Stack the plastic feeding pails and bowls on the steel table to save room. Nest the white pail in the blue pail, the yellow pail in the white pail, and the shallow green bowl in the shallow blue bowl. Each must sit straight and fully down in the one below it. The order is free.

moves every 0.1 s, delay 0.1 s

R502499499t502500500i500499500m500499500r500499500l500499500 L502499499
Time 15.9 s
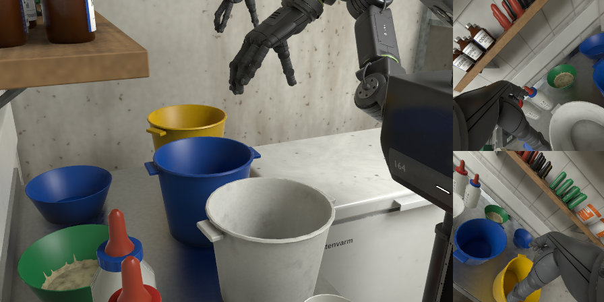C523 R512538534500600500406500465081t513490603i518589604m503590605r489590602l476588586e601523555 L517545418500600500594500535081t513510603i518411604m503410605r489410602l476412586e601506381

Rt500503501m500488501r500492501l500492504
Ri500488503m500486501r499486503l498488506
Ri502486503m499488502r497485502l497487505
Ri503485503m499486499r497485501l497487504
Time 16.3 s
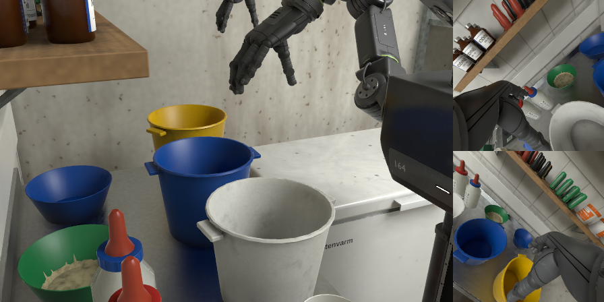C523 R512538534500600500406500465079t513492604i518586605m503580606r489583603l476581589e601523555 L517545418500600500594500535081t513510603i518411604m503410605r489410602l476412586e601506381

Ri502485501m500486498r499485500l498487503
Ri500485500m500486498r501486499l499487502
Ri499486499m501487496r502486498l500487501
Ri498486498m501487496r502487497l502488500
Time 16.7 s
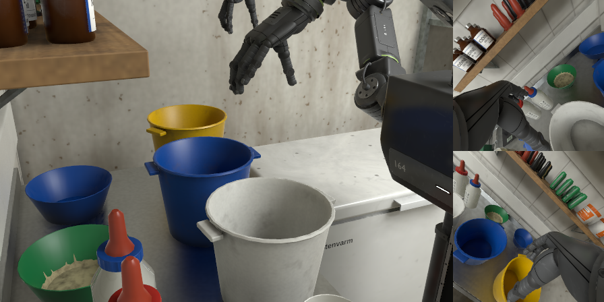C523 R512538534500600500406500465057t513493604i520563608m503562605r487562604l472563594e601523555 L517545418500600500594500535081t513510603i518411604m503410605r489410602l476412586e601506381

Ri499486497m501487495r502487496l504488499
Ri499486496m500488494r502487495l504491498
Ri499487495m500489493r501488494l503494498
Ri499488495m501489493r501488494l502496498
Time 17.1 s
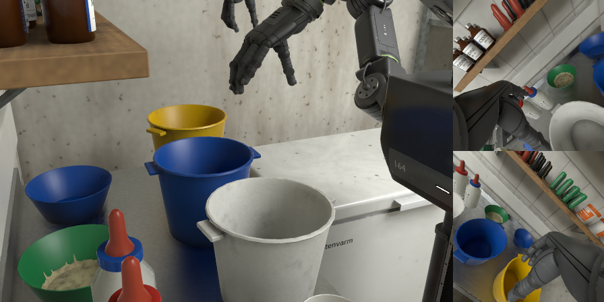C523 R512538534500600500406500465041t513493604i518546604m504546598r490545599l476549593e601523555 L517545418500600500594500535081t513510603i518411604m503410605r489410602l476412586e601506381

Ri499491495m501490492r501490493l502496498
Ri499494496m500491493r501493494l502496498
Ri499497497m499493494r501496495l502496498
Ri500497497m500495497l502497498
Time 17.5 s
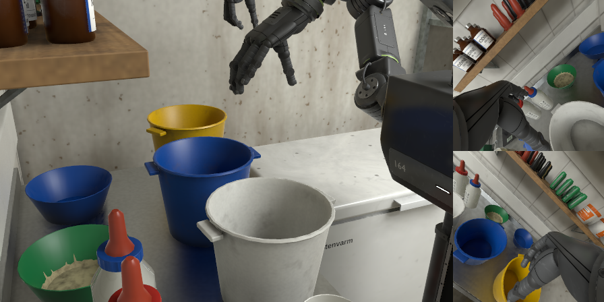C523 R512538534500600500406500465029t513493604i517535598m504534589r491534591l479544590e601523555 L517545418500600500594500535081t513510603i518411604m503410605r489410602l476412586e601506381

Ri500498497l501498498
R503498499i500498497
Ri499498497l500499499
Ri499498497
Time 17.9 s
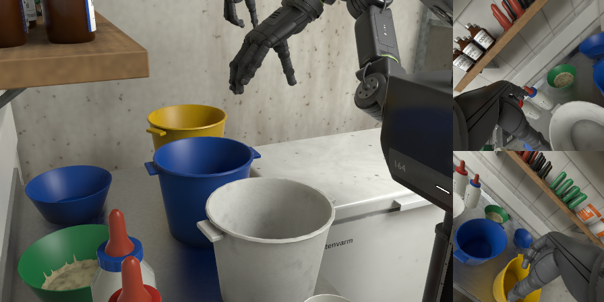C523 R512538534500600500406500465026t513493604i517532594m504530587r491533589l480541588e601523555 L517545418500600500594500535081t513510603i518411604m503410605r489410602l476412586e601506381

Ri500498497
R502499499i500498497
hold
hold
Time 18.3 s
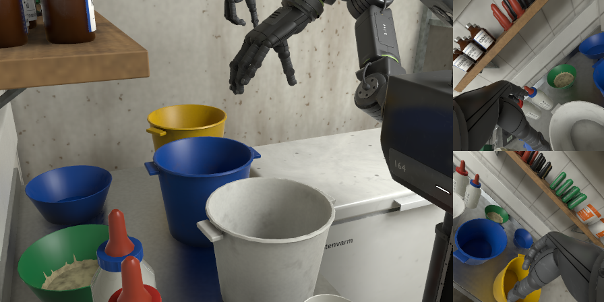C523 R512538534500600500406500465025t513493604i516530591m504530587r491533589l480541588e601523555 L517545418500600500594500535081t513510603i518411604m503410605r489410602l476412586e601506381

hold
R502502502498501500500
R500508508495503500500
R498517516489506498500e497522518
R494529523483508497500e493536527
R489542524478510495500e487550534
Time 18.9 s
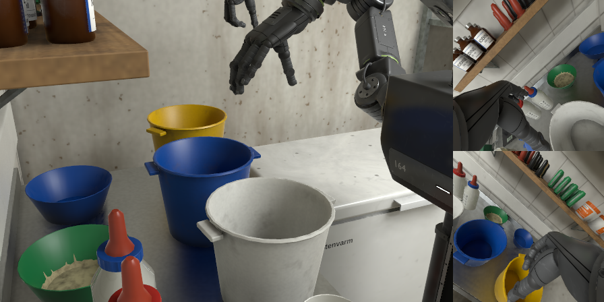C523 R512539535500600497406499467024t513493604i516529590m504530587r491533589l480541588e601526557 L517545418500600500594500535081t513510603i518411604m503410605r489410602l476412586e601506381

R482555519474510492500e479560535
R473566505471509489500e467571533 L501500500
R465572484471506486500e454576526
R457572457473502484500e438576515
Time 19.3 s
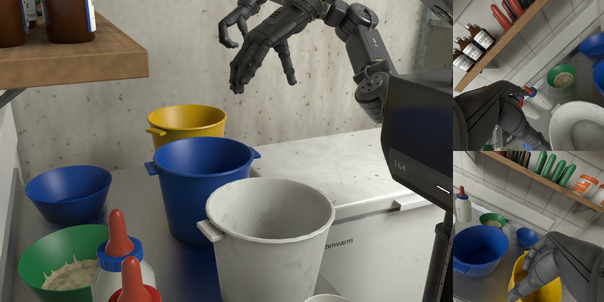C523 R508553542504596472403498477024t513493604i516529590m504530587r491533589l480541588e596544568 L517545418500600500594500535081t513510603i518411604m503410605r489410602l476412586e601506381

R453566429477498483500e426570502
R453554403484493484500e415557487
R457539384492490486500e409542469
R466524373500488490500e408521457 Le499499501
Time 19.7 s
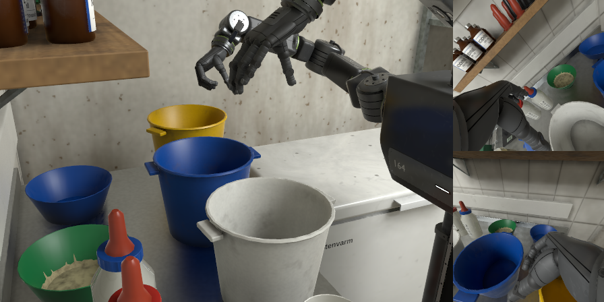C523 R495576529519581444403508479024t513493604i516529590m504530587r491533589l480541588e574567571 L517545418500600500594500535081t513510603i518411604m503410605r489410602l476412586e601506381

R476510371506488494500e415502446
R487498376512489500500e426481441
R496490387516492504500e438468439
R502485404518494508500e453460442
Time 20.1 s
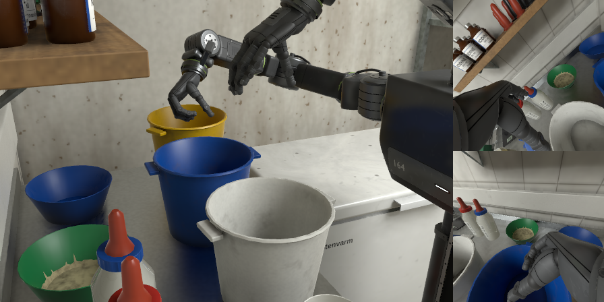C523 R483584490536576447408520466024t513493604i516529590m504530587r491533589l480541588e546571557 L517545418500600500594500535081t513510603i518411604m503410605r489410602l476412586e602505381

R505484422518497510500e466458447
R506485440515498511500e478460456
R505487457512500510500e486468465
R504490472508500508500e492478476
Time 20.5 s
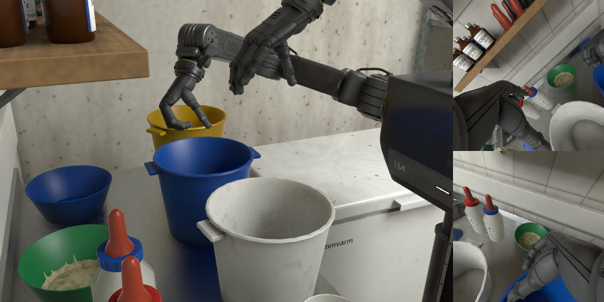C523 R482580458532589467409520464024t513493604i516529590m504530587r491533589l480541588e533558540 L517545418500600500594500535081t513510603i518411604m503410605r489410602l476412586e602506381

Re496487486
R502497493
hold
hold
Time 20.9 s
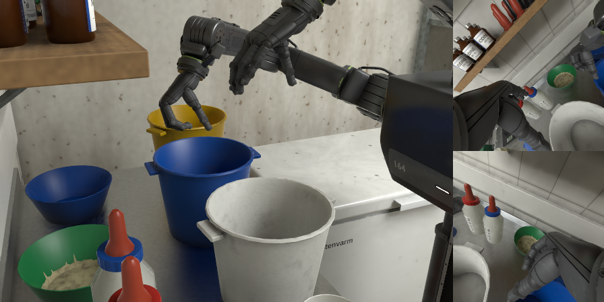C523 R483578451526593473408516465024t513493604i516529590m504530587r491533589l480541588e531553534 L517545418500600500594500535081t513510603i518411604m503410605r489410602l476412586e601506381

hold
R496508495502501501500 L505502495501504501500t500496501i500504501m500504500r500505500l500503502
R490517491503503503500 L508505491501508503500t500490501i500510501m500510500r500510500l500507504
R481529485505505505500 L512509486501513505500t500489501i500513501m500512500r500512500l500509504e511507465
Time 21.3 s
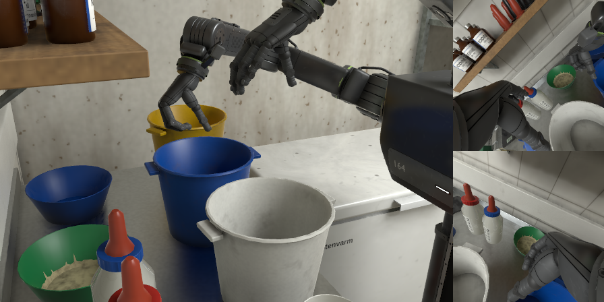C523 R482579451526593474407516466024t513493604i516529590m504530587r491533589l480541588e531552534 L518546418500600500594500533081t513508604i518414605m503413605r490413602l476414587e602506381

R474537480507506507500 L516513482502517506500t500487500i500512500m500512500r500512500l501510504e512514452
R469545476509508509500 L519515479502520507500t500489500i500510500m500511500r500511500l501509503e511524441
R465550474510508510500 L521517477503523507500t500491500i500503500m500502500r500506500l500505502e513530437
R463554473510509510500 L521517476503524508500t500498500i500501500m500501500r500501500l500504501
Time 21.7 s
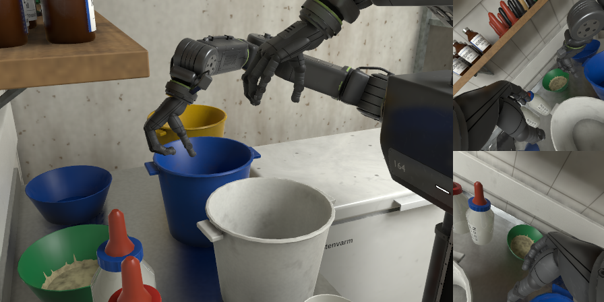C523 R473591445518596480404512473024t513493604i516529590m504530587r491533589l480541588e527554527 L522550412493600503599506515053t513493605i518429606m503427605r490428602l477425592e606509367

R463554473510509511500 L521518476503524508500t500496500i500501500m500501500r500502500l500502500
R464554474509509511500 L521519477502524508500t501485498i500508499m500506499
R465551475509508511500 L522520478502524508500t500499500i500501500m500502500r500502500
R468547478508508510500e492520449 L522520480502524508500t500503500i500499500m500502500
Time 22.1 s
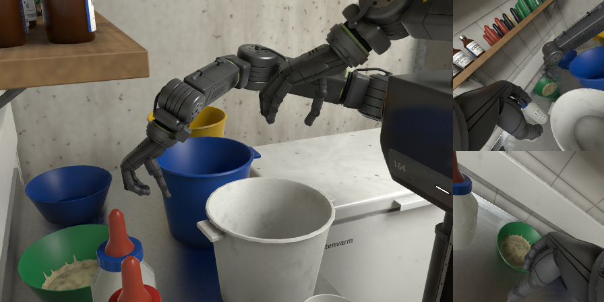C523 R460609437506599490401505484024t513493604i516529590m504530587r491533589l480541588e521558512 L528556405486599509598515488040t513484604i518433605m503430605r490430602l477428592e611520349

R472541480507507509500 L521522480503524508500i500497500
R477534484506506507500 L521523482503524507500
R482526488505505506500 L520525484503524507500
R489516493 L519527488502524508500t500501500
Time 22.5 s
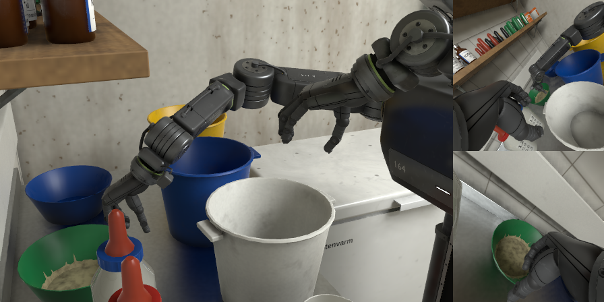C523 R451622431498600498400498491024t513493604i516529590m504530587r491533589l480541588e519565497 L534563398480597516590524464047t513490604i518430605m503430605r490430602l477428592e619534335

R495508497 L518528492502525508500
L517529498502525508500
L514530504502525508500e505533488
R500500501 L511530510503524508500e499527492
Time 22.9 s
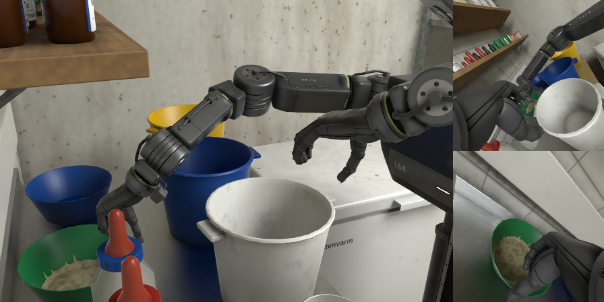C523 R448625429495600500400495493024t513493604i516529590m504530587r491533589l480541588e519568492 L539572396477594524574533442048t513491604i518430605m503430605r490430602l477428592e624548327

L508530514503524508500
L506529516503523508500
L505529516502522508500
L505529515502519507500
